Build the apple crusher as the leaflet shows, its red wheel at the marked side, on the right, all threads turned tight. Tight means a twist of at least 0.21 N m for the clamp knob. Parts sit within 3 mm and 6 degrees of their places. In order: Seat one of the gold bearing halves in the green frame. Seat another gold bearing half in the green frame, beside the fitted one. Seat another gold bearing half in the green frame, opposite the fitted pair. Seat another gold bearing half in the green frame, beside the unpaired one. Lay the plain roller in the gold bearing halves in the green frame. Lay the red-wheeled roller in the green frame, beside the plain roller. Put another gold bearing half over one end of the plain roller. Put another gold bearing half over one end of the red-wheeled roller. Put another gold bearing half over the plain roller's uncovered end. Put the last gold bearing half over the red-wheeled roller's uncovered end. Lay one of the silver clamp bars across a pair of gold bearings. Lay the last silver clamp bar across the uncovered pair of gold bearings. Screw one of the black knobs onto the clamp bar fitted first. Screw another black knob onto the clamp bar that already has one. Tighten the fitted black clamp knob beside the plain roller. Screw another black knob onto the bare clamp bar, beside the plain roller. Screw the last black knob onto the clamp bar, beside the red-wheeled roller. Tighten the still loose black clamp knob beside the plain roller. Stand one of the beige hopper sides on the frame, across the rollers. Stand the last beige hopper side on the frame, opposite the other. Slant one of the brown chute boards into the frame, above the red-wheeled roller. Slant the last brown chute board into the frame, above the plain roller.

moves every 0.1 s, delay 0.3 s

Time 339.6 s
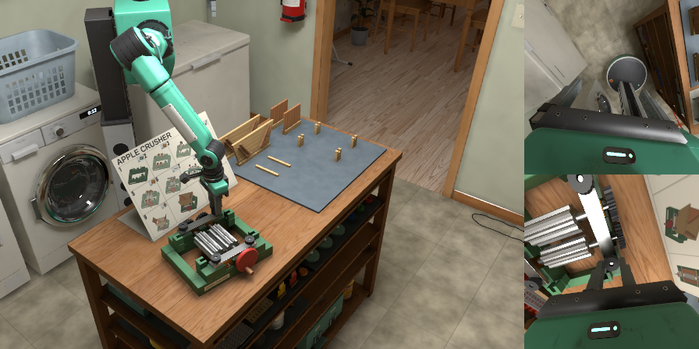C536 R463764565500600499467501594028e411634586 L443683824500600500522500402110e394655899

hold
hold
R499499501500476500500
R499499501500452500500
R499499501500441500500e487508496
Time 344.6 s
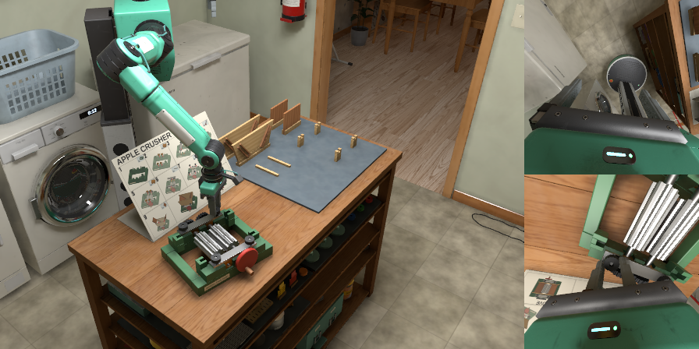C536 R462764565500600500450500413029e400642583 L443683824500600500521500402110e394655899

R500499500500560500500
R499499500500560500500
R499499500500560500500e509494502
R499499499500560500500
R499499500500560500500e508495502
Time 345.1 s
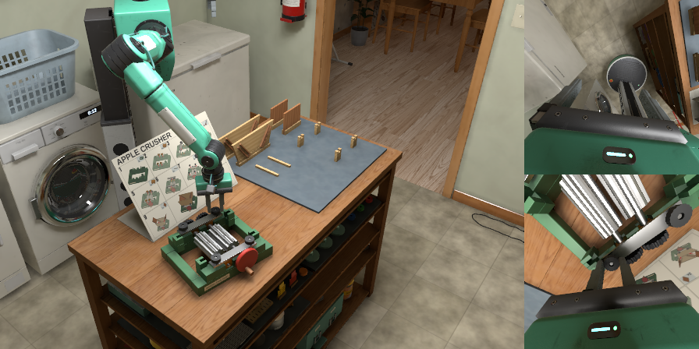C536 R462764565500600500400500504029e405638584 L443683824500600500521500402110e394655899

R499499500500561501500
R498499500500561501500
R498499500500555501510e511494503
R498499500500536500509
R498499500500514500500
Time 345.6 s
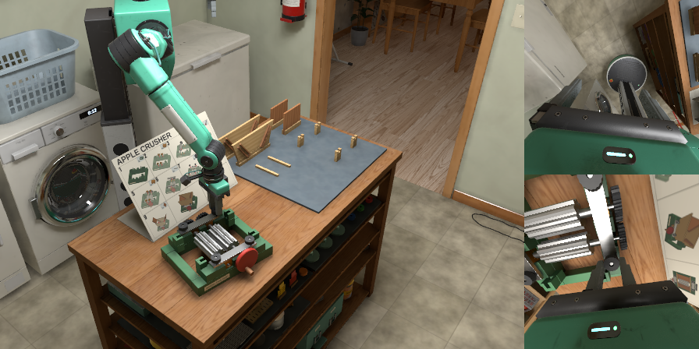C536 R463764565501600500457501590029e410635585 L443683824500600500522500402110e394655899

hold
hold
R499499501500500500500
hold
hold
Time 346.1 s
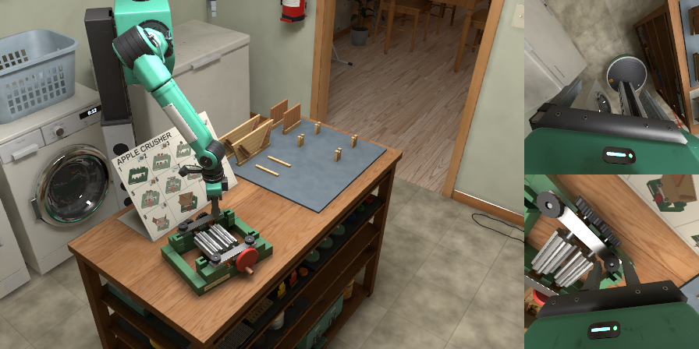C536 R462764565501600500488500599038e411634586 L443683824500600500521500402110e394655899

hold
R499499500500476500500
R499499500500452500500
R499499501500441500500e488509496
R499499501500439500500
R499499501500440499500
R498499500500440499500
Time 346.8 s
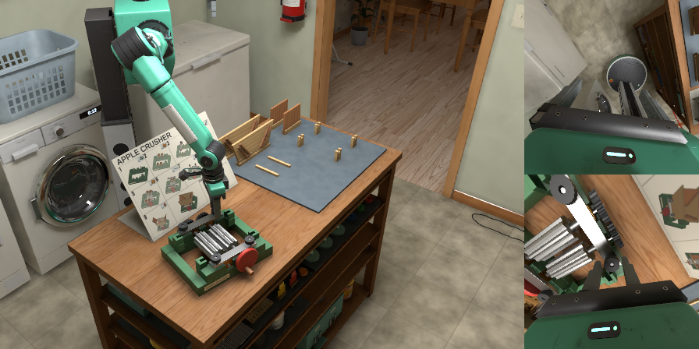C536 R463764565500600500447500585038e408636585 L443683824500600500521500402110e394655899

R499498500499440500500e490508497
R499498501499440500500
R499499501500440500500
R499499500500440499500
R499499500500440499500e492508498
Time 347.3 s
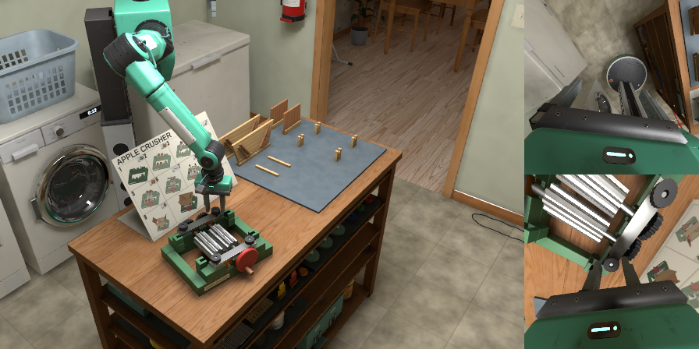C536 R463764565500600499400500492038e403640583 L443683824500600500521500402110e394654899

R499499501500440500500
R499499501500440500500
R499499501500440500500
R499499500500440499500e493506499
R499499501500440499500
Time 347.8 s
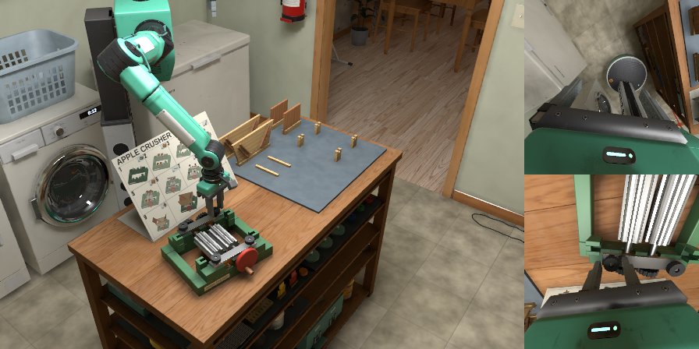C536 R462764565500600500461500408038e400643583 L443683824500600500521500402110e394654899

R498498501500440500500
R498498500500439500500e493505499
R499499500500439500500
R499499500500440499500
R499499501500440500500e495505499
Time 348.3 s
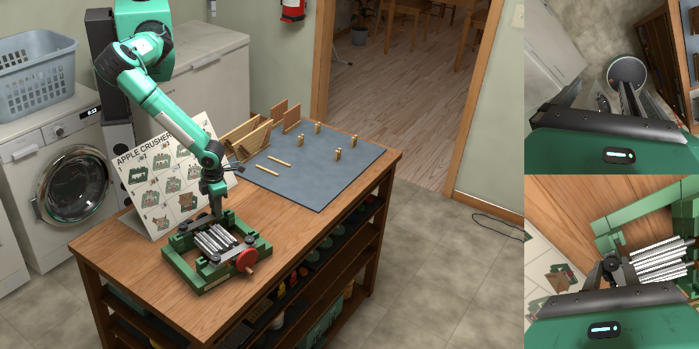C536 R462764565500600500563500423038e396645582 L443683824500600500521500402110e394655899

R499499501500441500500
R499499501500441500500
R499499500500440499500e495504500
R499499500500440499500
R499499501499444500479
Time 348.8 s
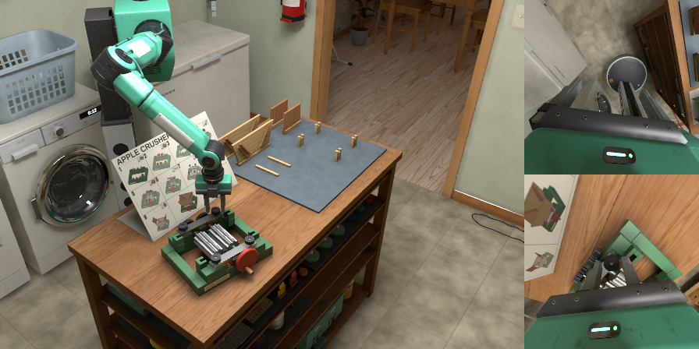C536 R462764565500600500598500520038e394648582 L443683824500600500521500402110e394654899

R498498501499464500500
R498499500500486500500
hold
R498499500500504500500
R498499500500523500500e498500500
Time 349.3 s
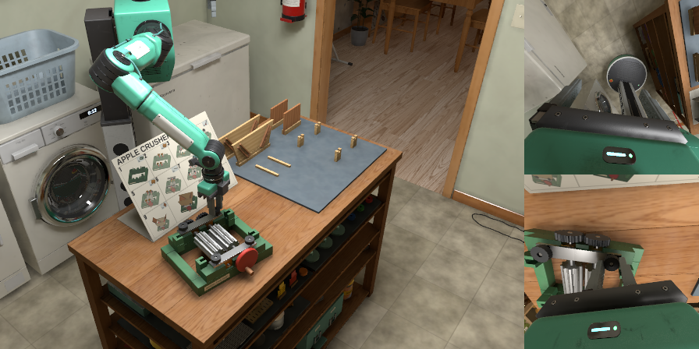C536 R463764565501600499549500587029e393649582 L443683824500600500522500402110e394655899

R498499500500544500500
R498499500500555500500
R498499501500558500500e504497500
R498499501500558500500
R498499501501558500500
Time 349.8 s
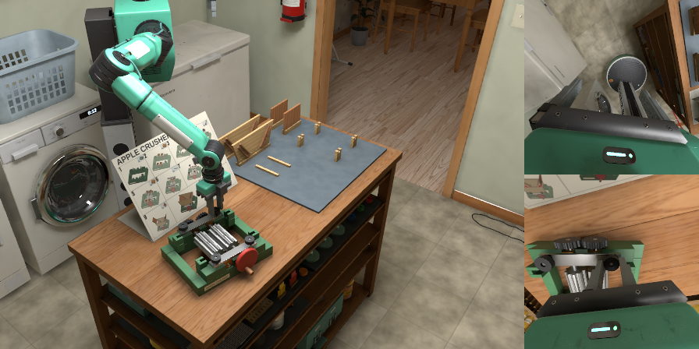C536 R462764564500600499579500561029e394648582 L443683824500600500521500402110e394655899

R498499501501558500500e503496501
R499499501500554500500
R499499501500535500500
hold
R499499501500502500500
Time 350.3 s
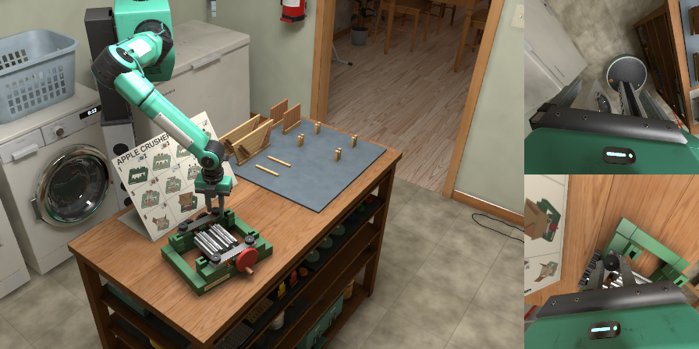C536 R462764564501600500593499463029e395646582 L443684824500600500521500402110e394655899

hold
hold
R499499500500524500500
R499499501500548500500e504498500
R499499501500559500500
R499499500501561500500
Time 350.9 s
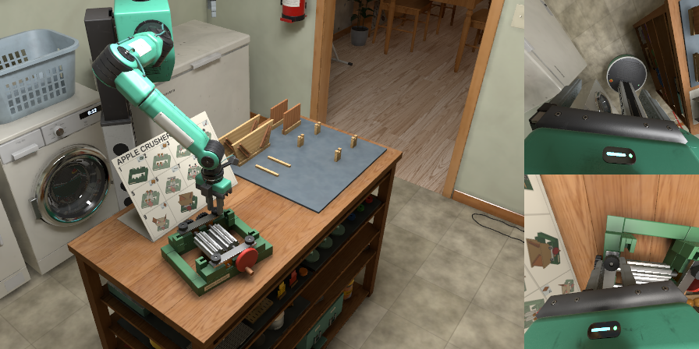C536 R462764564501600500581499442029e396645582 L443683824500600500521500402110e394655899

R499499500501561500500e506496501
R499499500500561500500
R499499500500560500500
R499499500500560500500e506495501
R499499500500560500500
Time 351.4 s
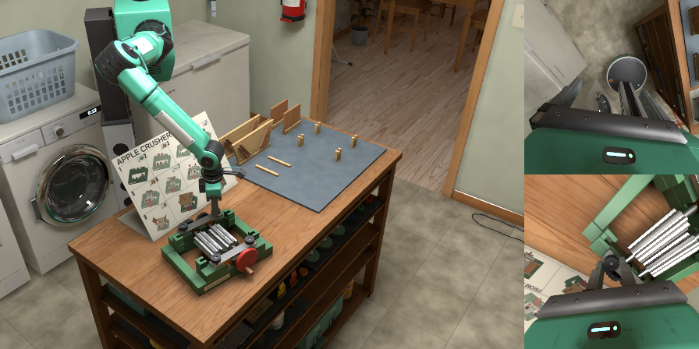C536 R462764565501600500488500401029e399643583 L443684824500600500521500402110e394655899

R499499499500560500500
R499498499500561500500e507496501
R499498499500560500500
R499498499500561500500
R499499501500493500500
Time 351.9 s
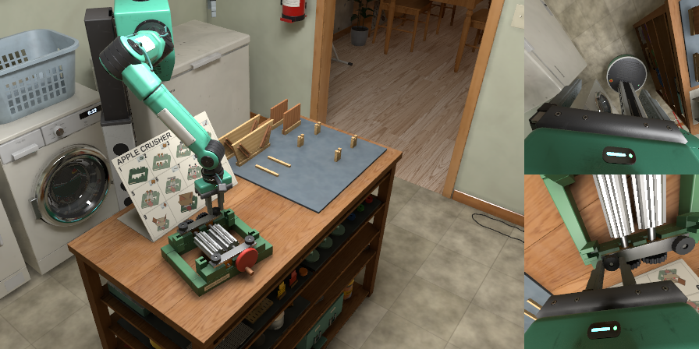C536 R462764565500600499407500464029e403640583 L443683824500600500522500402110e394654899

hold
hold
R498499501
hold
R498499501500501500500
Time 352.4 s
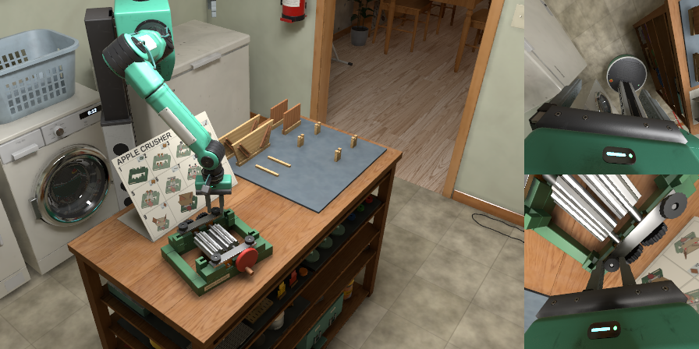C536 R462764564500600499400500491028e404639584 L443683824500600500521500402110e394654899

R498499502500514500500e499501500
R498499502500529500500
R498499502501525500500
R498499502501512500500
hold
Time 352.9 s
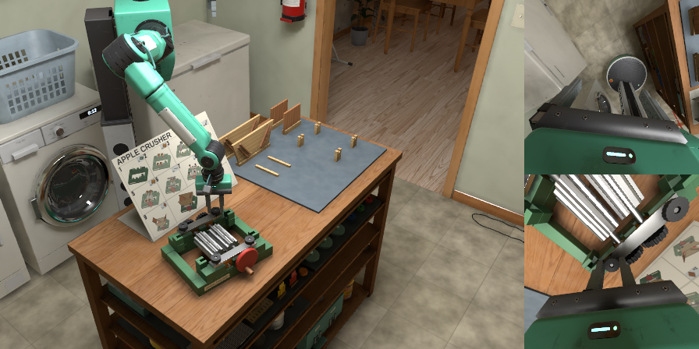C536 R462764564500600499400500503028e404639584 L443683824500600500521500402110e394655899

hold
R498499502500512500500
R498499502500521500500
R498499502500517500500
hold
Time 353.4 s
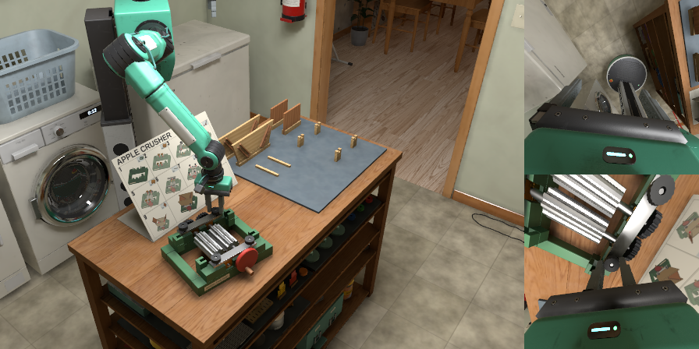C536 R462764564501600500402501520028e404638584 L443683824500600500521500402110e394655899

hold
R499499501500500500500
hold
hold
hold
hold
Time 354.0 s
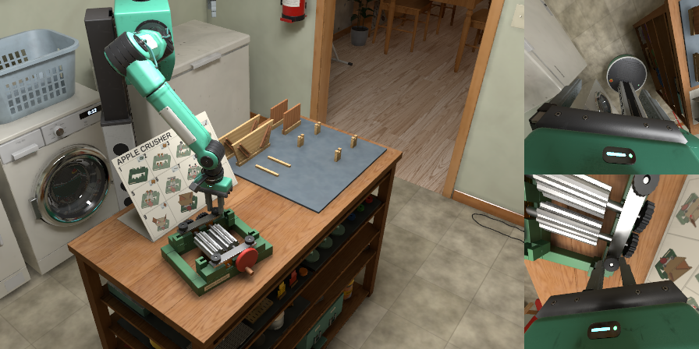C536 R462764565501600499407501536029e405638584 L443683824500600500521500402110e394655899

hold
hold
hold
R499499501500500500510
R499499501500500500509
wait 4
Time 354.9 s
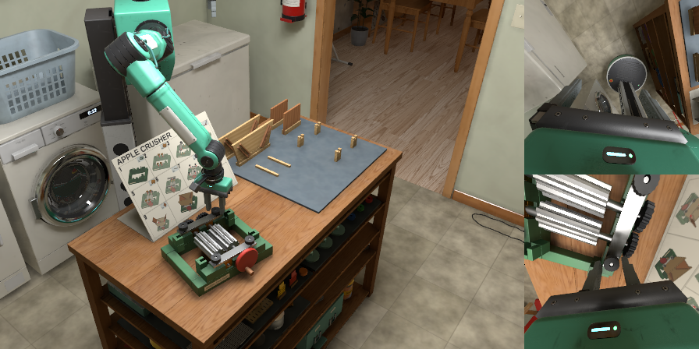C536 R463764565501600499407501536038e406638584 L443683824500600500521500402110e394655899

hold
R499497500
R498489501
R497481501500498500500
R496479499500491500500
R496483498500483500500
R494490496500473500500
R491496495500464500500
R489498492500456500500e485507498
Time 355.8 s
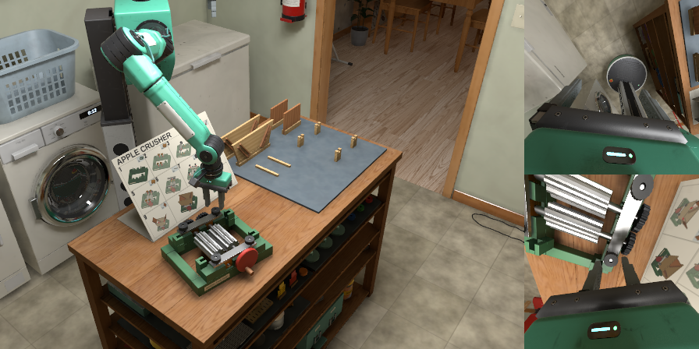C536 R462758564500600499404501528038e401634585 L443683824500600500521500402110e394655899

R488499491500449500503e483508498
R487499491500446500500e485509498
R487499491500446500500e485507499
R488498491500446499500e484506500
R488499491500445499500e485507500
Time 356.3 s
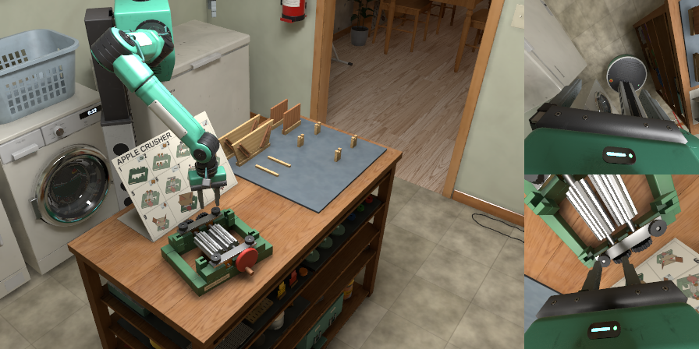C536 R457756561500600500411500455041e394636585 L443683824500600500521500402110e394655899

R487499491500445500500e485507500
R487499491499446500500e485508500
R488498491500446500500e485508500
R488498491500445500500e485509500
R487499491500446500500e486507501
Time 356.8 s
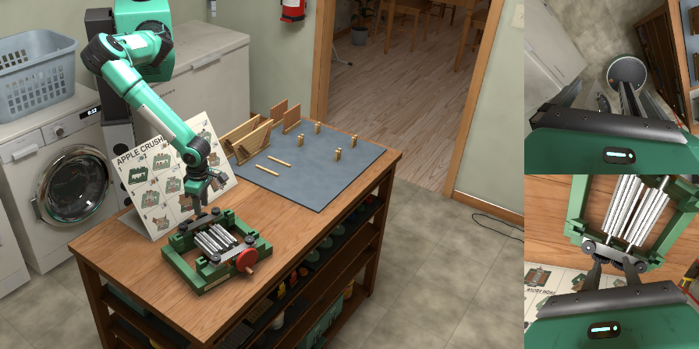C536 R451756556500600500488500401041e386640585 L443683824500600500521500402110e394655899

R487499492500446499500e486509501
R488499492500445499500e486509501
R488498491500445500500e487509501
R487499491499446500500e488509501
R488499492500449500500e487509502
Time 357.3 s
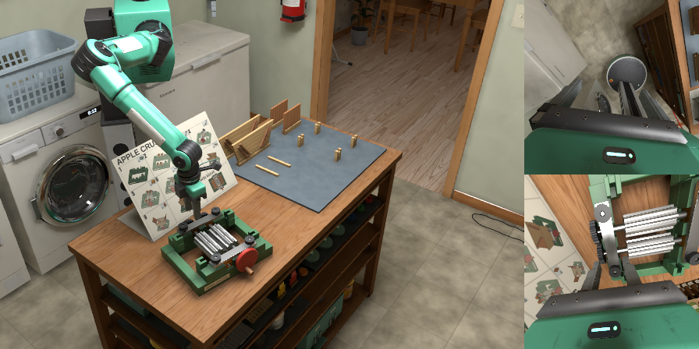C536 R445756551501600500576500435041e378645585 L443683824500600500521500402110e394655899

R490500493500455500500
R491501494500463500500
R493508496500474500500
R495515498500483500500
R498517499500491499500
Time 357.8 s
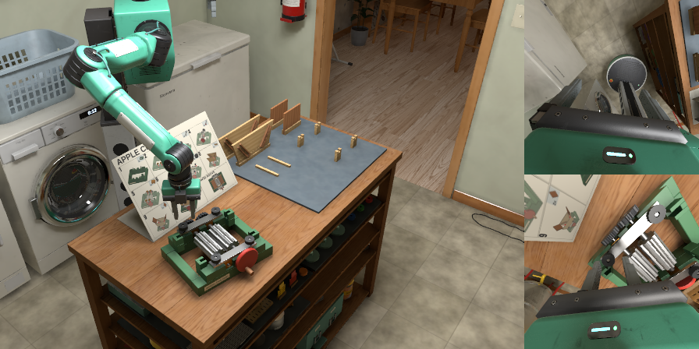C536 R439756546500600500598500519041e373649586 L443683824500600500521500402110e394655899

R498514499
R499508501
R499502501499500500500
hold
hold
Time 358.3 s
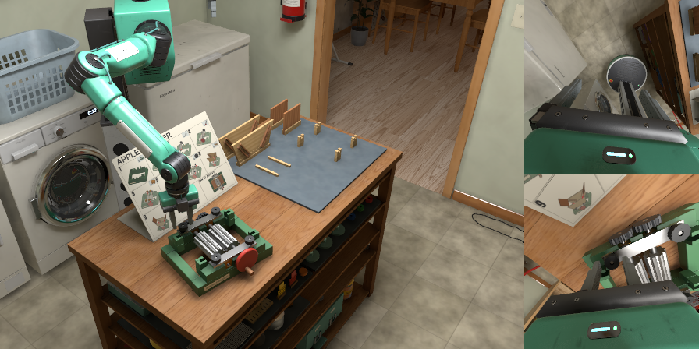C536 R438764545501600501592499540041e375653585 L443683824500600500521500402110e394655899

hold
hold
R499499501500495500497
R499500501500490500477
R500500500500492500500e498504500
hold
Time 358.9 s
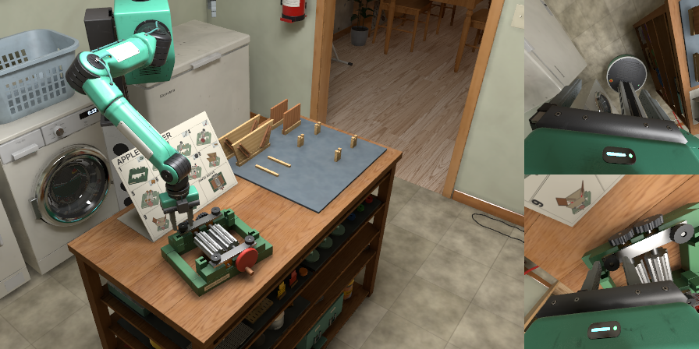C536 R438764545500600500591500540041e375652585 L443683824500600500521500402110e394655899

hold
R499499500500503500500
R499500500500521500500
R499500500500541500500
R499500500500551500500e507494499
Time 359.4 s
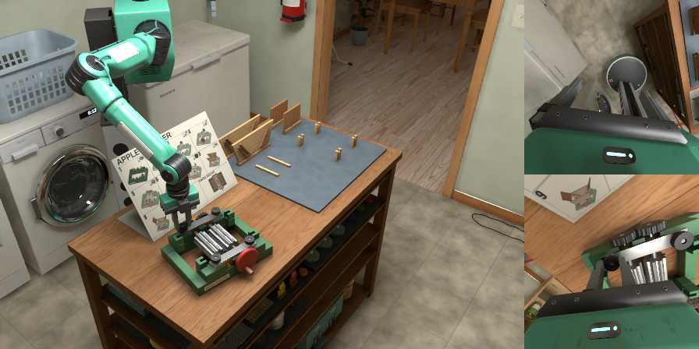C536 R438764545500600500588500548029e375653585 L443683824500600500521500402110e394655899

R499500500500553500500
R499500500501553500500
R499500500501552500500e509493499
R499500500500552501500
R499500500500552501500e509494499
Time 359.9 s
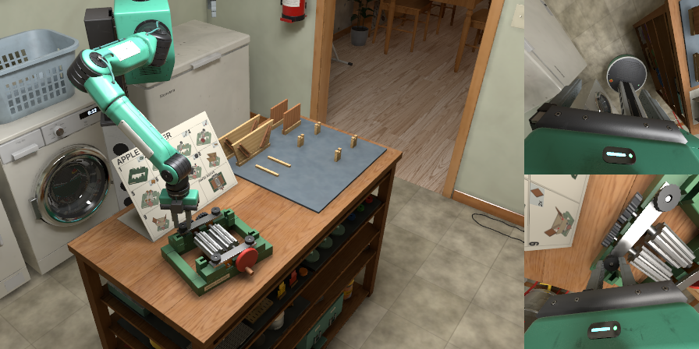C536 R438764545501600500597499474029e378649584 L443683824500600500521500402110e394655899

R499500500500552500500
R499500500500549500500
R499500500500532500500
R499500500500513500500
hold
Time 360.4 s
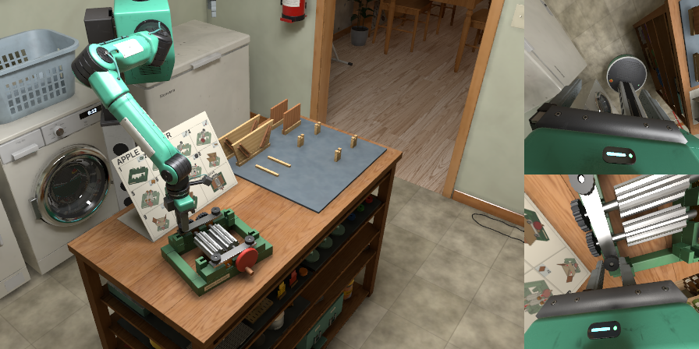C536 R438764545500600500537499407029e383645584 L443683824500600500521500402110e394655899

hold
R499500500501524500500
R499500500501548500500e509494500
R499500500500559500500
R499500500500559500500
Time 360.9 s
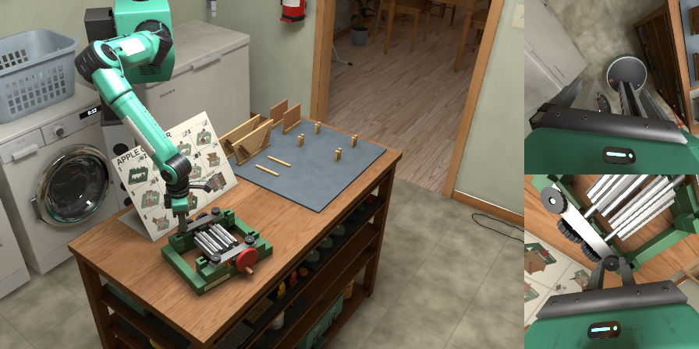C536 R438764545500600500515500401029e384644584 L443683824500600500521500402110e394655899

R499500500500559501500e516492500
R499500500500559501500
R498500500500559500500
R498500500500559500500
R498501500500561501500
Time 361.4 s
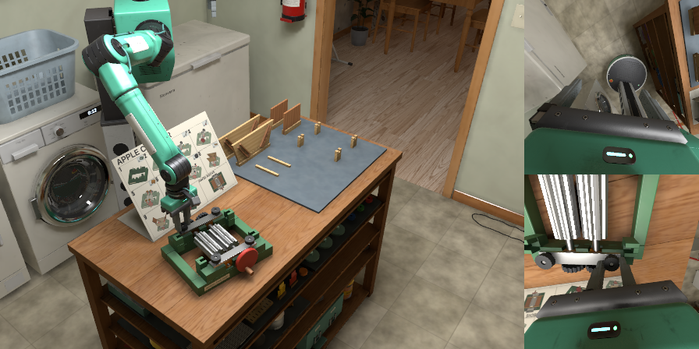C536 R438764545500600500422500437029e392639584 L443683824500600500521500402110e394655899

R499501500500558501500e519494501
R499501500500544501500
R499499500500493500500
hold
hold
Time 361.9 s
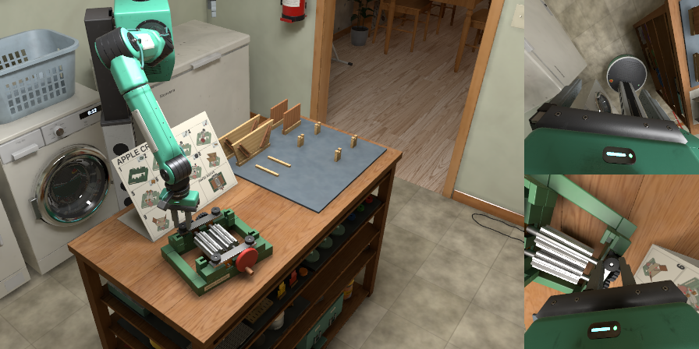C536 R438764545500600500406500534029e400634585 L443683824500600500521500402110e394655899

hold
hold
R499499501500517500500
R499499501500531500500
R499499501500525500500
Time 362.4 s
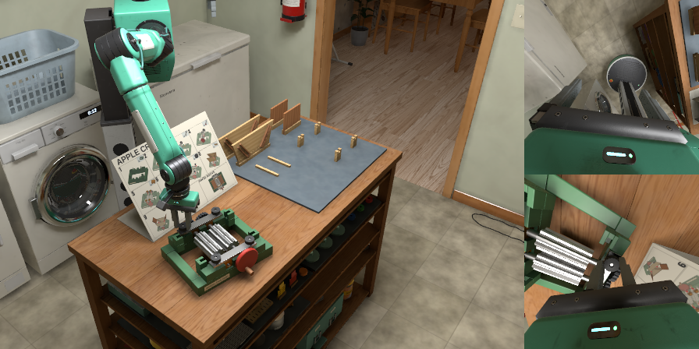C536 R438764545500600500402500520028e399635585 L443683824500600500522500402110e394655899

R499499501500510500500
hold
hold
R498499500500511500500
R498499500500520500500
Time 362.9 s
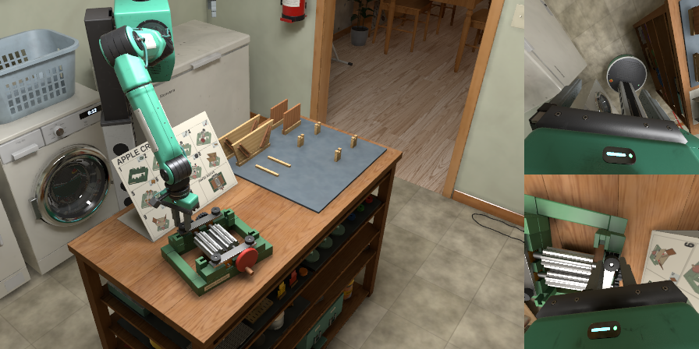C536 R438764545500600500412500548029e402633586 L443683824500600500521500402110e394655899

R498499501500516500500
R499499501
hold
R499499501500501500500
hold
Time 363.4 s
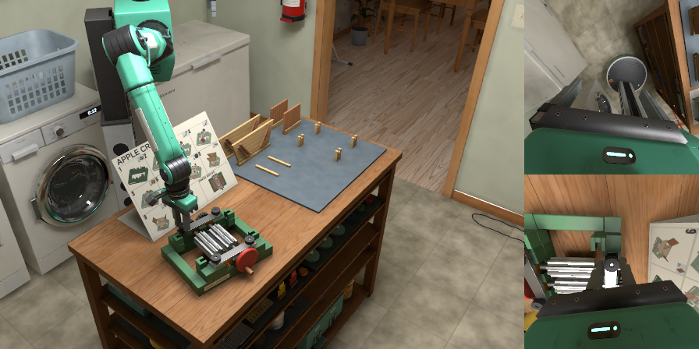C536 R438764545500600500423500564029e404633586 L443683824500600500521500402110e394655899

hold
R499500501500511500500
R499500501500520500500
R499500501500516500500
hold
